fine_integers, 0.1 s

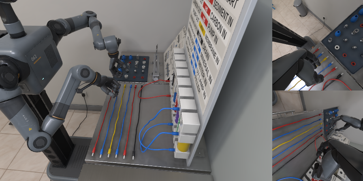R 483 -42 188, 75 -29 -59, 8 93 -36, 11, tips 17 26 108, 26 64 109, 6 44 75, -13 40 67. L 464 218 151, 66 -3 -75, 75 -5 66, 29, tips 17 -24 124, 26 -70 125, 6 -70 125, -15 -70 121. Base. Camera 664 -667 791, -10 74 -67, 99 11 -3
48259,-4242,18760,-1075,22419,-4649,1149,1742,2614,10754,2555,6447,10891,560,4378,7514,-1309,4023,6716,46423,21774,15074,18575,17421,6647,2935,1657,-2409,12397,2560,-6996,12515,560,-6993,12470,-1464,-6993,12094,0,0,0

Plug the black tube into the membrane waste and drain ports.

48472,-4759,18845,2231,23481,-4278,604,1791,2856,10656,2566,6142,10742,560,4380,7410,-1310,4023,6622,45723,20987,15115,17779,18718,6029,2934,1661,-2428,12396,2607,-6988,12518,560,-7033,12453,-1485,-6927,12076,2,0,-2
